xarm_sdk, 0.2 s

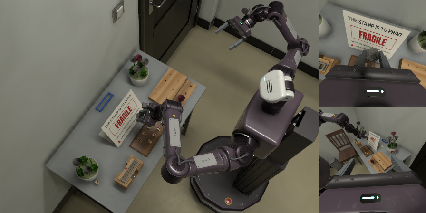R 397 -268 1142, 41 83 -38, 87 -48 -13, 110. L 563 237 953, 63 15 -76, 23 -97 1, 37. Base. Camera 165 786 2565, 19 -37 -91, -84 -53 3
right.set_servo_cartesian([396.6, -268.3, 1141.5, -161.1, -66.4, 43.5])
right.set_gripper_position(850)
left.set_servo_cartesian([562.9, 237.3, 953.2, 179.6, -40.3, 13.7])
left.set_gripper_position(282)
base.move(0.0, 0.0, 0.0)

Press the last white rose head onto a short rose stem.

right.set_servo_cartesian([396.8, -267.8, 1141.7, -161.1, -66.4, 43.4])
left.set_servo_cartesian([576.9, 289.2, 959.5, 179.8, -40.7, 17.6])
left.set_gripper_position(196)
base.move(0.1, 0.0, 0.0)
